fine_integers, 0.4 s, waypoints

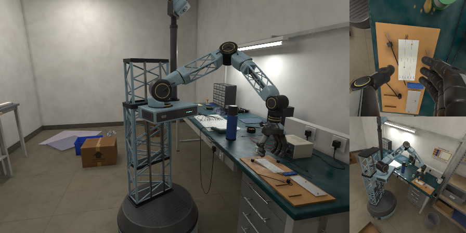R 647 322 86, 0 -3 -100, 41 91 -2, 65, tips 0 -46 176, 30 43 178, 0 43 178, -30 43 178. Base. Camera 1114 -715 548, -76 60 -25, 62 78 0
64696,32211,8644,6584,30667,-410,6498,0,-4569,17601,3034,4259,17806,0,4259,17806,-3034,4259,17806,0,0,0

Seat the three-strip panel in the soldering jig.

67022,31241,7197,6583,30710,-517,6482,0,-4529,17597,3034,4277,17806,0,4278,17806,-3034,4278,17806,1,0,0
